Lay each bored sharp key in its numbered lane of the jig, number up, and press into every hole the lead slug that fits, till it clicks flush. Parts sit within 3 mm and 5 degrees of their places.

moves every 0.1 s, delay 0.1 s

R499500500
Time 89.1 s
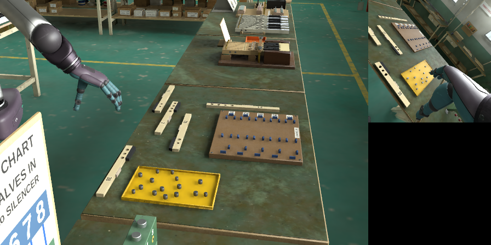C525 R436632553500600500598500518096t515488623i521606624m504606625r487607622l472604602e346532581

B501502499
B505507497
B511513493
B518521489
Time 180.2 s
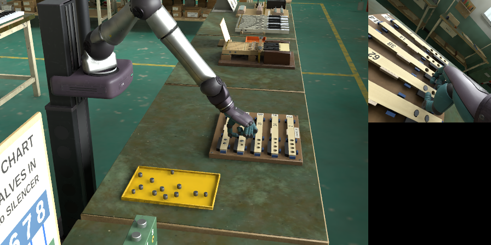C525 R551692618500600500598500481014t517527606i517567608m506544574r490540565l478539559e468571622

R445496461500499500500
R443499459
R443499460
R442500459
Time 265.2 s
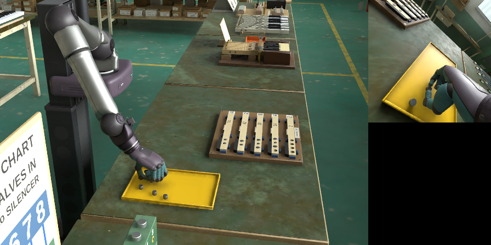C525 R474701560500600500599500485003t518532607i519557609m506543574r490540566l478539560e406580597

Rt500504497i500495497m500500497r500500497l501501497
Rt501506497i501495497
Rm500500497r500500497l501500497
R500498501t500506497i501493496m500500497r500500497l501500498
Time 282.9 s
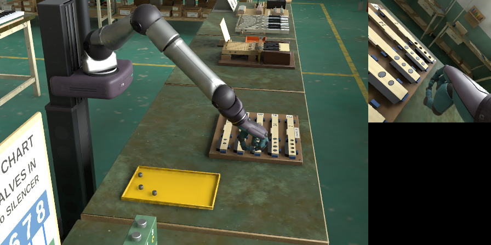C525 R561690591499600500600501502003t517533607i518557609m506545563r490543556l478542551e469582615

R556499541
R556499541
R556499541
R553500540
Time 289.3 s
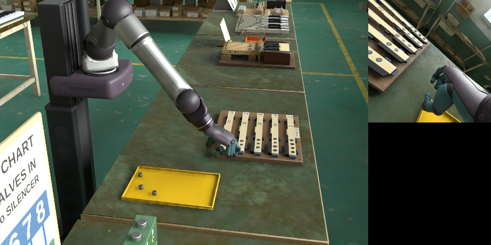C525 R529690575500600500599500490016t517525606i517568608m506543574r490540566l479539560e445576604

R442500464500503500500
R442499464500503500500e461501492
R441499465500503500500
R441499465500503500500
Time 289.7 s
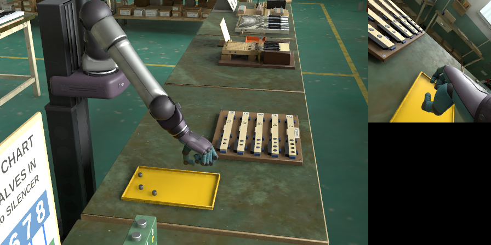C525 R507690561500600500599500486016t517525606i517568608m506543574r490540566l479539560e427576599

R441499465500503500500
R442499464500503500500
R446505467
R454515472500502501500
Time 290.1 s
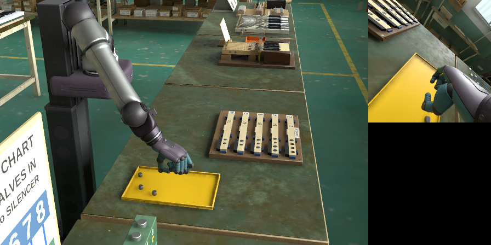C525 R490690550500600500599500483016t517525606i517568608m506543574r490540566l479539560e418578598

R467524481
R482526490
R493520496500501500500
R498511500
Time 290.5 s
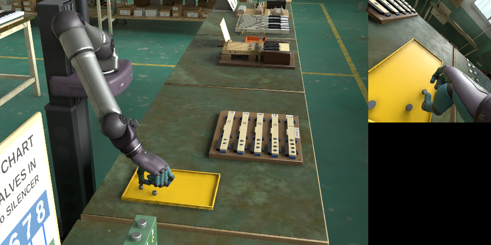C525 R477696542500600500598500481016t517525606i517568608m506543574r490540566l479539560e411584595

hold
hold
hold
hold
hold
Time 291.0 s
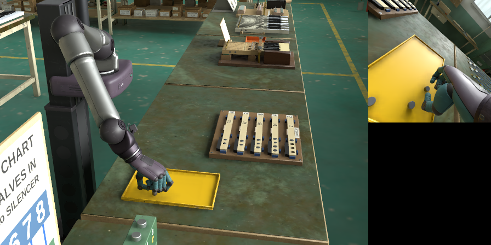C525 R477699542500600500598500481016t517525606i517568608m506543574r490540566l479539560e410586594

R501500502
hold
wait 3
R500503501t500505500i500495500
R500507502
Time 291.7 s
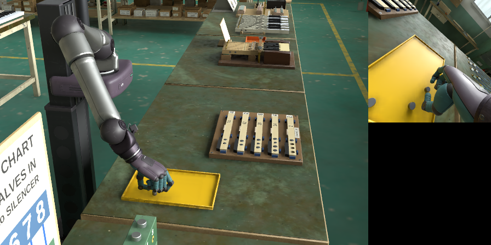C525 R477699542500600500598500481016t517525606i517568608m506543574r490540566l479539560e411586594

R500507502i500495500
R499504501t500502500i500495500
Ri500495500
Rt500502500i500495500
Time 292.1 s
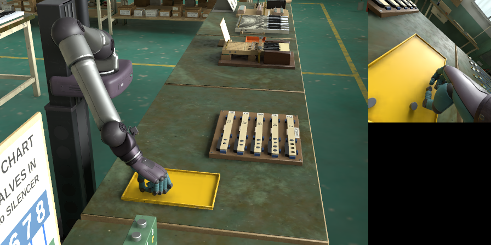C525 R477701542500600500598500481007t517530607i518562608m506543574r490540566l479539560e411588593

Rt500503500i500495500
Rt500504500i500495500
Rt500499499i500499499
Rt501501498i501498498r500500499l500500499
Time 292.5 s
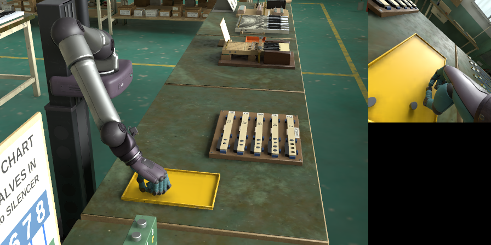C525 R477701542500600500598500481003t517533607i518558609m506543574r490540566l479539560e410588593

Rt501504497i501495496m500500497r500500497l501500497
Rt501506497
R500499501t500505498m500500497r500500497l501501497
R500497501i501494498m500500497r500500497l501500497
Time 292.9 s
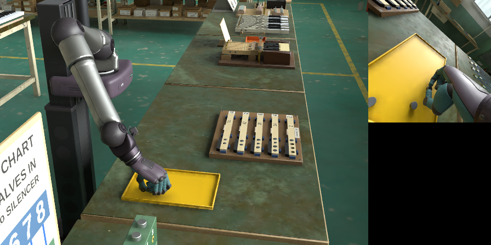C525 R477702542500600500598500481002t518533606i518558608m506543571r490540563l479539557e411588593

R500490501t500502500i501496499m500500497r500500497
R502480502t500501500m500500497l500500498
R511469507m500500497r499501499
R524465514m500501498l500501499
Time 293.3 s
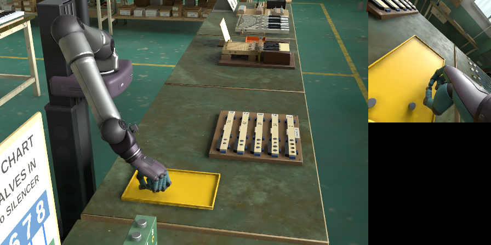C525 R478698542500600500598500481002t518533607i519558608m507543567r491540560l479540554e411586594

R540473524r500502499
R551485530
R558494534t500502499
R560498535
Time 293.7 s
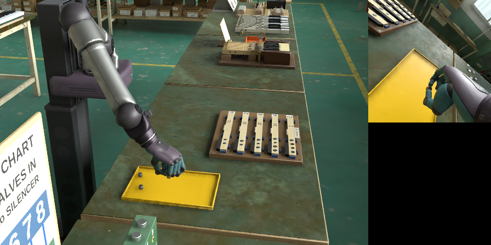C525 R491690550500600500598500481003t518533607i519558608m506544566r490542559l479541554e417578598

R561499535
R561499536t500502498
R560499536r499501499l500500499
R560499535i501495497m500500499
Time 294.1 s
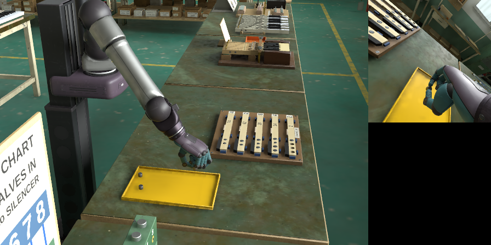C525 R511690562500600500598500481003t518533606i519558608m506544566r490542559l479541554e431576600

R560499535l500501499
R560499535r500500499
R560499536m500500499
R560498535t500501499i500496498
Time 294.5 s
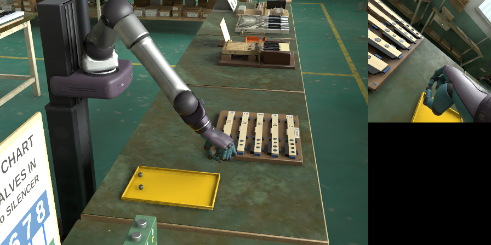C525 R534690575500600501598500481003t518533606i519558608m507544565r490542558l478541552e452576607

R560499536m500500501r500500501l500499501
R560499536
R560499536m500500502
R560498535
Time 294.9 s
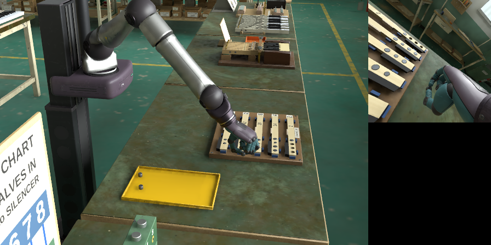C525 R552690585500600501598501481003t518533606i518558608m507544566r490542558l478541553e465577615

R560498535e549515542
R560499535
R561498535
R560499535
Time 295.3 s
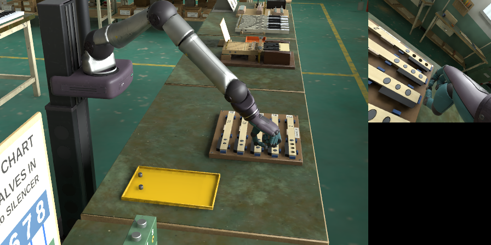C525 R573690597499600501598501481003t518533606i518558608m507544566r490542559l478540553e481582628

R557500533
R551503530
R536508522
R522512514
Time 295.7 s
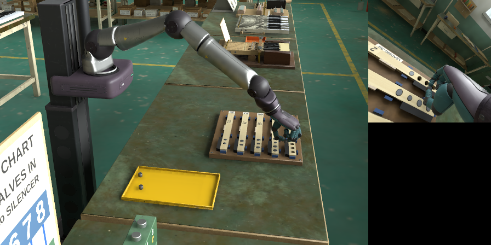C525 R592690608499600500598501481003t518533606i518558608m507544566r490542559l478540553e494593641

R509510506
hold
R499501500
hold
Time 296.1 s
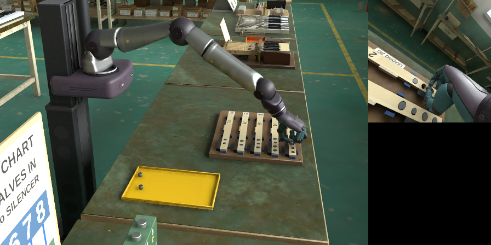C525 R596694610500600500598500481003t518533606i518558608m507544566r490542559l478540553e497599644

hold
R499499500
hold
hold
R498499499
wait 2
